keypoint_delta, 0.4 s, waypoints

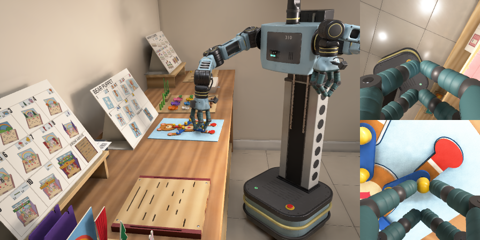R 53 524 1247, -11 99 -6, 49 0 -87, 11, tips 19 -10 131, 19 17 131, -19 7 130, -19 -6 130. L 506 339 1050, 0 100 0, -98 0 -20, 0, tips 19 7 130, 19 -7 131, -19 -8 131, -19 5 130. Base. Camera 1343, -3 37 93, 100 7 0

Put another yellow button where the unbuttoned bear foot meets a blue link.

R500508499506499492495499510t500504498i500494497m500496498r500504498 L500500500500500499500500499t500498500i500503498m500503499r500496499 B499500500
